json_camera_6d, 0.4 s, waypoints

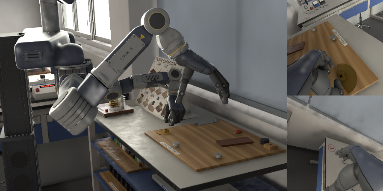R 152 8 1157, 5 97 24, 100 -3 -6, 96, tips 15 -12 123, 21 106 124, 4 106 125, -13 107 122, -28 104 102. L 110 135 1971, -25 96 13, -32 -21 92, 19, tips 17 -23 106, 17 -71 107, 6 -44 74, -10 -40 66, -21 -39 60. Base. Camera 651, -5 -97 -24
{"right": {"position": [0.152, 0.008, 1.157], "rotation": [0.047, -0.240, 0.970, 0.998, -0.034, -0.057], "gripper": 0.096, "thumb": [0.015, -0.012, 0.123], "index": [0.021, 0.106, 0.124], "middle": [0.004, 0.106, 0.125], "ring": [-0.013, 0.107, 0.122], "little": [-0.028, 0.104, 0.102]}, "left": {"position": [0.110, 0.135, 1.971], "rotation": [-0.915, -0.189, -0.355, -0.315, -0.212, 0.925], "gripper": 0.019, "thumb": [0.017, -0.023, 0.106], "index": [0.017, -0.071, 0.107], "middle": [0.006, -0.044, 0.074], "ring": [-0.010, -0.040, 0.066], "little": [-0.021, -0.039, 0.060]}, "base": [0.000, 0.000, 0.000]}

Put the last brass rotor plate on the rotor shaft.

{"right": {"position": [0.152, 0.007, 1.159], "rotation": [0.046, -0.238, 0.970, 0.998, -0.035, -0.056], "gripper": 0.096, "thumb": [0.015, -0.012, 0.123], "index": [0.021, 0.106, 0.124], "middle": [0.004, 0.106, 0.125], "ring": [-0.013, 0.107, 0.122], "little": [-0.028, 0.104, 0.102]}, "left": {"position": [0.100, 0.158, 1.973], "rotation": [-0.915, -0.190, -0.355, -0.315, -0.211, 0.925], "gripper": 0.019, "thumb": [0.017, -0.023, 0.106], "index": [0.017, -0.071, 0.107], "middle": [0.006, -0.044, 0.074], "ring": [-0.010, -0.041, 0.066], "little": [-0.021, -0.039, 0.060]}, "base": [0.000, 0.000, 0.000]}
